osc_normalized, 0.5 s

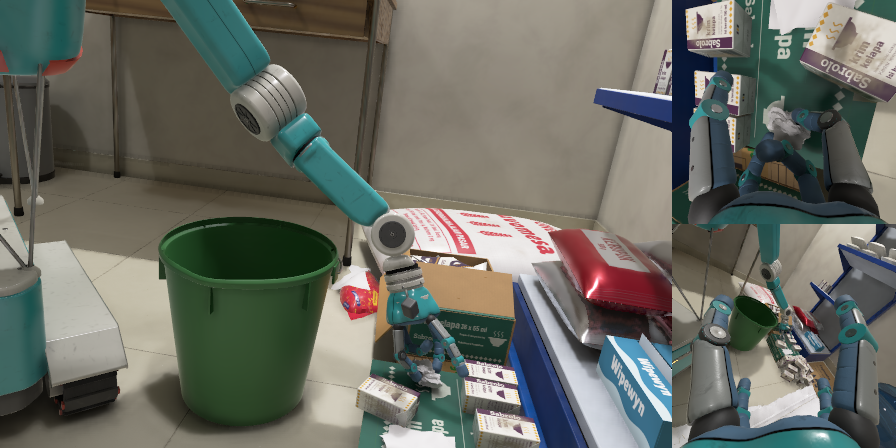R 446 -111 495, -21 97 -9, 96 19 -19, 126, tips 0 -73 123, 72 0 123, 0 72 123, -72 0 123. L 503 595 114, 48 4 -88, 5 -100 -1, 29, tips 0 21 124, 73 0 123, 0 -22 124, 17 0 79. Camera 970 23 567, -75 59 -31, 59 80 10

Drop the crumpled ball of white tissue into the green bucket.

[0.000, 0.000, 0.000, 0.000, 0.000, 0.000, -1.00, 0.000, 0.000, 0.000, 0.000, 0.000, 0.000, 0.000, 0.000, 0.000, 0.000, 0.000, 0.000, -0.052, -0.043, 0.439, -0.007, -0.008, 0.000, 0.77, 0.000, 0.000, 0.000, 0.000, 0.000, 0.000, 0.000, 0.000, 0.000, 0.000, 0.000, 0.000]
